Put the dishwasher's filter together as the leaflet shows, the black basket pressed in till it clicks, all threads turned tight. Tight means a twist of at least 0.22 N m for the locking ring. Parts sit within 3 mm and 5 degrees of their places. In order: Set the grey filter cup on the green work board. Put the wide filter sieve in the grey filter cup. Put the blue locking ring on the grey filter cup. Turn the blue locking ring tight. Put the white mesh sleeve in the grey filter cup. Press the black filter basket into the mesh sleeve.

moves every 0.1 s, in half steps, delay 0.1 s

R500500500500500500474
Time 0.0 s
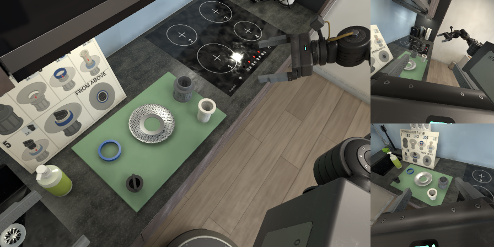C559 R564617377415550516512488599110e675595332 L461605271559510580580483443110e436637168

R494512506498502498500
R484532518494504494500
R470556532490508490500
R458580546488510486500
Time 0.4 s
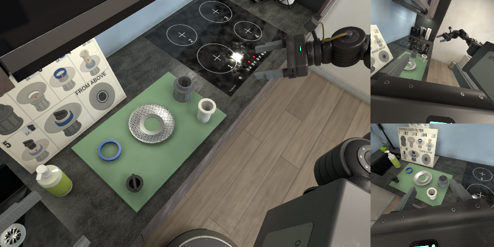C559 R562621380416552517513490599084e674595334 L461605271559510580580483443110e436637168

R450594552486512482500
R448598554484514482500
R448596552484518480500
R446592548484520478500
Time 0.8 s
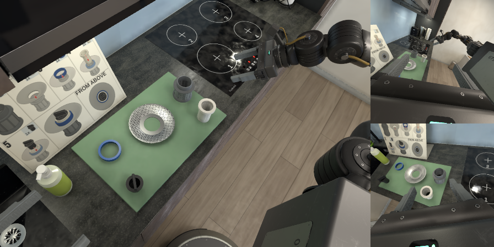C559 R552640390425563517521498598084e663594351 L461605271559510580580483443110e436637168

R438590544482526474500
R430586542480532470500
R424576536478536466500
R420564527480540464500
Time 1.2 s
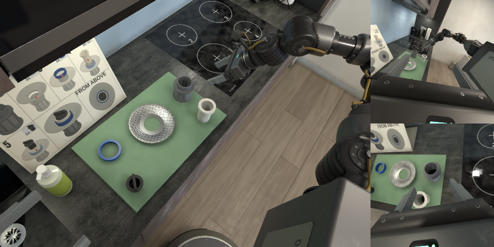C559 R539658399442579520539506592084e643596370 L461605271559510580580483443110e436637168

R422554519482542464500e324526571
R426544516486544464500e322516553
R442532512492536472500e356502531
R460526506496524480500e398494515
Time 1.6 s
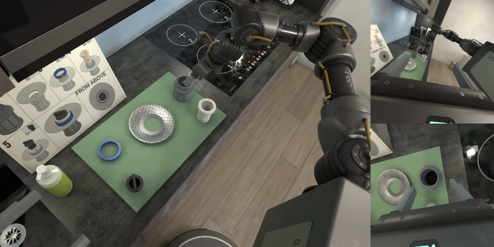C559 R523669403469592522565504576084e609601385 L460605271559510580580483443110e436637168

R480516504498514488500
hold
hold
hold
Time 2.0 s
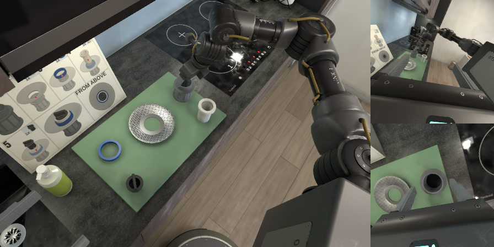C559 R519672404477595523571500570084e594601387 L461605271559510580580483443110e436637168

hold
R494512504
R490526508
R492532510
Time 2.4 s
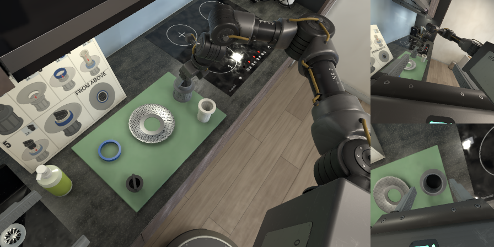C559 R519674404478595523571500570084e594601387 L461605271559510580580483443110e436637168

R494530506
R500526502
R500522500
hold
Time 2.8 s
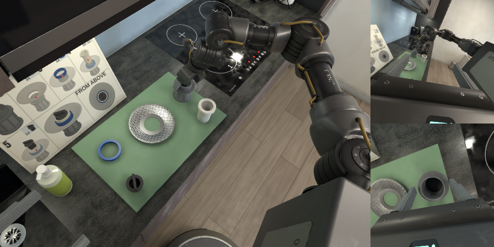C559 R518680406478595523571500570084e592604387 L461605271559510580580483443110e436637168

R500504500
R500500500
R500500500500500500469
hold
hold
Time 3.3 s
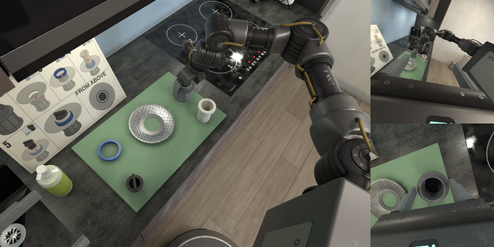C559 R518681406477595523571500570076e592605387 L461605271559510580580483443110e436637168

hold
hold
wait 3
R498478492
R492460482500496500500
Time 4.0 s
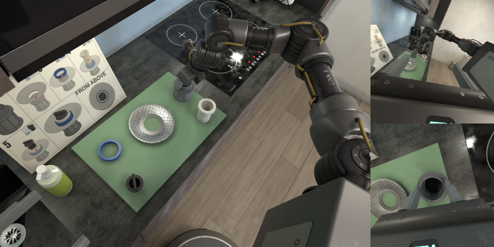C559 R518681406478595523571500570060e592605387 L461605271559510580580483443110e436637168

R476462458500490500500e482476502
R462480434500486500500e466474502
R453492412500482498500e448472502
R449498400498478498500e440478498
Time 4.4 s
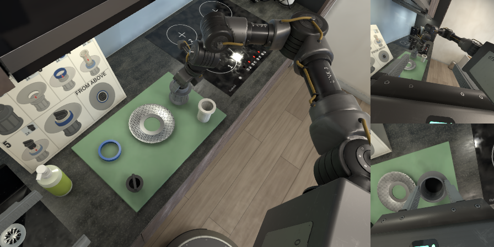C559 R512675396476595522566500575060e589600387 L461605271559510580580483443110e436638168

R455500394498476498500e440476496 Le500498498
R465500388498476500500e444480494
R481498386500476500500e444480492
R493498384500476500500e446474490
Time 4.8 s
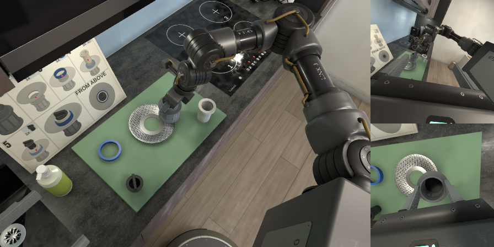C559 R503675374473595517553500585060e577596386 L460605271559510580580483443110e436637168

R507500384500476500500e450482490
R517500386498476500500e448480486
R521500392498478500500e446472484
R523502404498480500500e442480480
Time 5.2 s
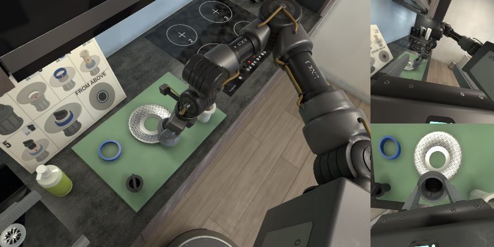C559 R505675350471595512537500593060e566592384 L461605271559510580580483443110e436637168

R516512432500486500500e454500486
R512526456500492500500e464518490
R506532480500496500500
R502530494500498500521
